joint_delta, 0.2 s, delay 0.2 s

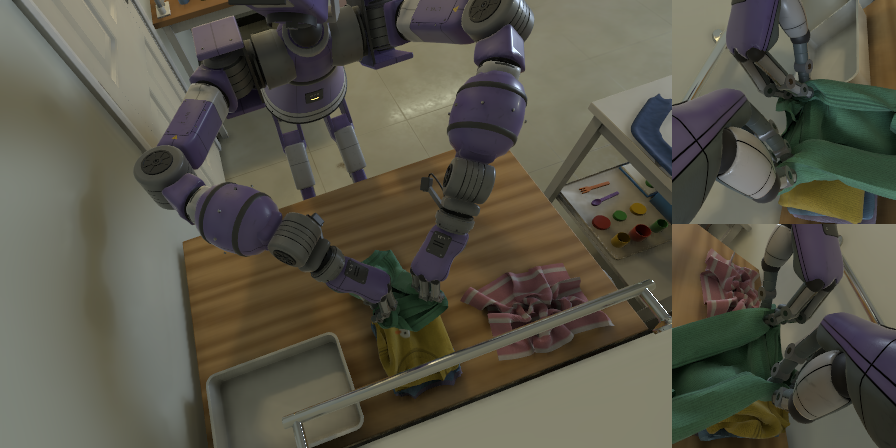R joints 126 36 -93 83 90 -42 -16, 664 -64 172, 28 0 -96, 49 86 14, 0, tips 16 47 122, 26 56 125, 4 57 124, -12 52 121. L joints 152 23 -137 82 -44 16 147, 667 49 171, 28 0 -96, -51 85 -15, 0, tips 16 -44 122, 21 -58 125, 3 -53 123, -12 -51 121. Torso joints 330. Base. Camera 872 -128 872, -50 6 -86, 32 94 -11

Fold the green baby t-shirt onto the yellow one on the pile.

R480466494426511535455500t503525486i493481491m501492497r500500500 L443483527421502500472500t503475487i499519492m501506497r500500500 T502 B500500500
